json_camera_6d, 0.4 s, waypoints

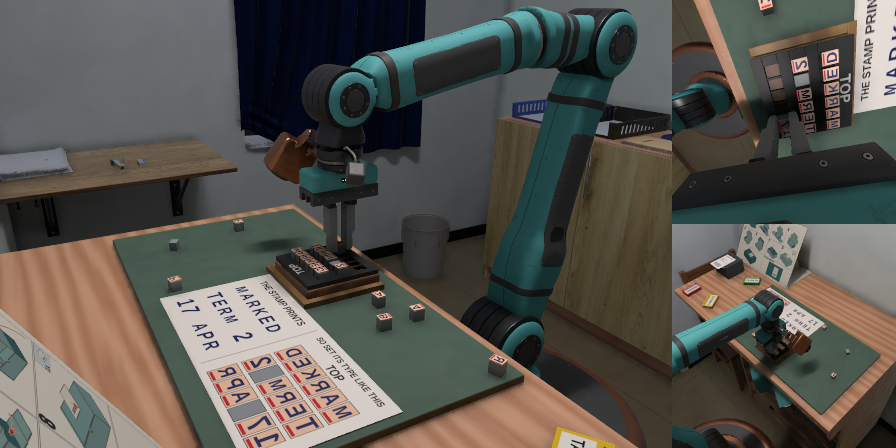R 5 28 894, 1 93 36, -88 18 -44, 15. Camera 404, 0 -93 -36
{"arm": {"position": [0.005, 0.028, 0.894], "rotation": [0.477, 0.311, -0.822, -0.879, 0.177, -0.444], "gripper": 0.015}}

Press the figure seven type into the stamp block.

{"arm": {"position": [0.005, 0.043, 0.900], "rotation": [0.478, 0.312, -0.821, -0.879, 0.175, -0.444], "gripper": 0.000}}
